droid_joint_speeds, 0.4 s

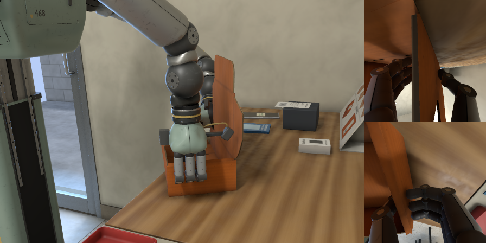R joints 97 17 -130 88 -54 6 -136, 548 -139 796, 2 -4 -100, 45 -89 5, 8, tips 0 -45 144, 23 -20 112, 0 -19 112, -23 -19 113. L joints 48 56 -82 96 -23 16 -55, 514 110 800, 21 -81 -55, 98 17 13, 53, tips 0 35 145, 23 -35 146, 0 -36 146, -23 -36 146. Torso joints 738. Base. Camera 793 -760 1135, -36 89 -28, 93 37 -5

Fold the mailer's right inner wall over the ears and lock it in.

[-0.13, 0.01, 0.11, -0.07, -0.11, -0.14, -0.08, 1.00, 0.000, 0.000, 0.000, 0.000, -0.002, -0.003, 0.000, -0.003, 0.001, 0.000, -0.002, -0.007, -0.01, -0.02, -0.01, -0.03, 0.01, 0.01, -0.01, 0.71, 0.000, 0.000, 0.000, 0.000, 0.000, 0.000, 0.000, 0.000, 0.000, 0.000, 0.000, 0.000, 0.009, 0.000, 0.000, 0.000]
